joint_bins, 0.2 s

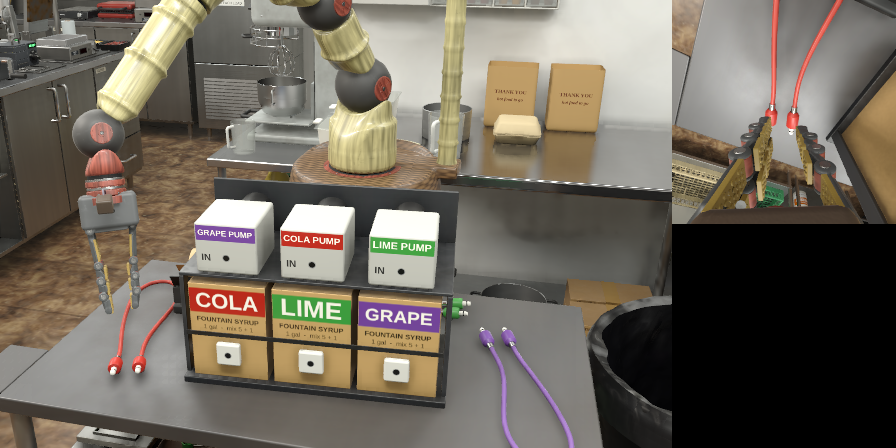R joints 28 33 23 80 26 39 98, 675 -252 117, 24 18 -95, -57 82 2, 28. Torso joints 293. Base. Camera 1604 412 697, -89 -27 -38, -29 96 0

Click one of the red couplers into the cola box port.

130 137 132 124 139 112 137 55 128 128 128 128
